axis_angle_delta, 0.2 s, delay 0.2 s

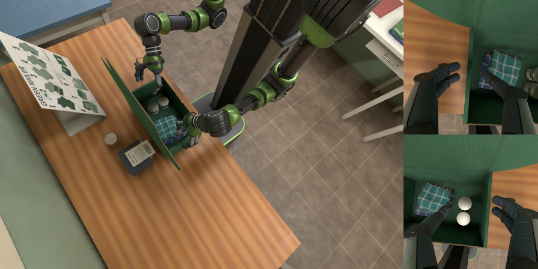R 440 -127 194, 45 8 -89, 16 -99 0, 78, tips 0 -48 146, 12 47 147, -12 47 147. L 449 157 153, 39 0 -92, -1 -100 0, 39, tips 0 29 146, 12 -28 147, -12 -27 147. Base. Camera 605 344 934, -28 -19 -94, -79 60 12

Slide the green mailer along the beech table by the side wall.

right position: 0.2 -0.9 0.5; rotation: 0.15 -0.72 0.68 3.1; gripper: 7.9; thumb: 0.0 -0.1 0.0; index: 0.0 0.1 0.0; middle: 0.0 0.1 0.0
left position: 0.0 -0.1 -0.6; rotation: -0.14 0.96 0.25 1.1; gripper: 3.9; thumb: 0.0 -0.1 0.0; index: 0.0 0.1 0.0; middle: 0.0 0.0 0.0
base: 0.0 0.0 0.0
